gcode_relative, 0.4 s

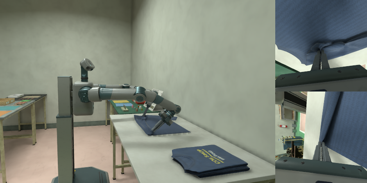R 604 -375 41, -75 0 -66, 66 0 -75, 4. L 673 131 47, -38 16 -91, -39 -92 0, 4. Base. Camera 96 -1785 520, 25 96 -11, 97 -25 1

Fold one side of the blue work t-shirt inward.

T1 G91 G1 X-10.0 Y0.2 Z11.4 A-0.1 B-5.1 C0.2 S0.0
T2 G91 G1 X-24.8 Y-2.6 Z38.1 A-1.1 B-2.9 C4.7 S5.7
